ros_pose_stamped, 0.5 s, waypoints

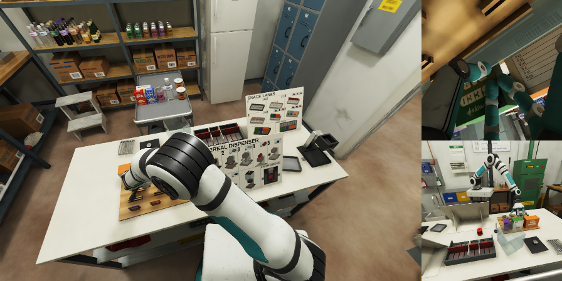R 421 551 78, 51 18 -84, 79 28 54, 14, tips 0 -15 147, 112 -36 130, 9 13 147, -8 11 147, -113 -37 129. Base. Camera 19 195 854, 65 4 -76, 7 -100 0
pose: {position: {x: 0.4209, y: 0.5508, z: 0.0776}, orientation: {x: 0.553, y: 0.784, z: 0.231, w: 0.163}}
gripper: {position: 0.0138}
thumb: {thumb_x: 0.0000, thumb_y: -0.0150, thumb_z: 0.1469}
index: {index_x: 0.1123, index_y: -0.0365, index_z: 0.1298}
middle: {middle_x: 0.0091, middle_y: 0.0126, middle_z: 0.1466}
ring: {ring_x: -0.0083, ring_y: 0.0115, ring_z: 0.1466}
little: {little_x: -0.1128, little_y: -0.0369, little_z: 0.1292}
base: {forward: 0.0000, left: 0.0000, turn_left: 0.000}

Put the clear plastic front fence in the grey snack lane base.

pose: {position: {x: 0.4208, y: 0.5507, z: 0.0548}, orientation: {x: 0.553, y: 0.784, z: 0.231, w: 0.163}}
gripper: {position: 0.0144}
thumb: {thumb_x: 0.0000, thumb_y: -0.0139, thumb_z: 0.1469}
index: {index_x: 0.1125, index_y: -0.0366, index_z: 0.1295}
middle: {middle_x: 0.0084, middle_y: 0.0120, middle_z: 0.1465}
ring: {ring_x: -0.0093, ring_y: 0.0125, ring_z: 0.1465}
little: {little_x: -0.1127, little_y: -0.0369, little_z: 0.1292}
base: {forward: 0.0002, left: -0.0001, turn_left: 0.000}
